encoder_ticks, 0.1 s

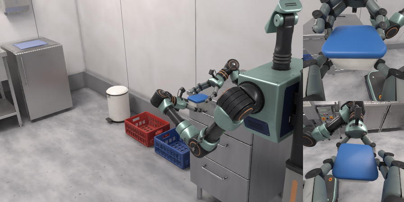R joints 26 0 111 -116 107 -137, 502 -35 132, 11 86 -50, 99 -11 3, 95, tips 0 -50 149, 12 67 147, -12 59 148. L joints 30 -5 89 -114 111 -156, 512 -1 81, -16 -89 -43, -98 18 1, 84, tips 0 51 145, 12 -50 147, -12 -50 147. Torso joints 667. Camera -590 1101 809, 74 -55 -40, -62 -79 -6
2343,2043,3313,723,3266,488,95,0,-50,149,12,67,147,-12,59,148,2394,1991,3060,756,3307,271,84,0,51,145,12,-50,147,-12,-50,147,667

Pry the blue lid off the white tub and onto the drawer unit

2356,2047,3303,741,3271,517,80,0,-27,147,12,67,146,-12,30,149,2392,1992,3061,758,3308,264,69,0,28,143,12,-28,145,-12,-29,146,667
